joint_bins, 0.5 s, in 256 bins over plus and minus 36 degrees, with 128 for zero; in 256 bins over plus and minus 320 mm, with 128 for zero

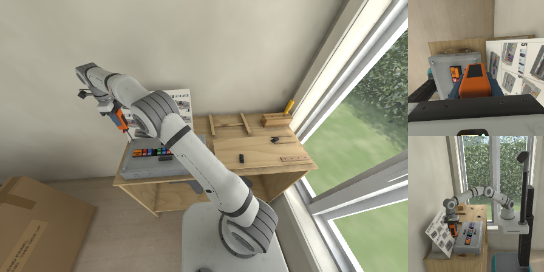R joints -47 50 47 0 84 136, 534 514 239, 0 -1 -100, 100 2 0, 42. Torso joints 546. Base. Head -5 49. Camera 1 144 694, 65 -6 -76, -9 -100 0

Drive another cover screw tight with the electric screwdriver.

128 130 130 128 124 128 70 128 128 128 128 128 128
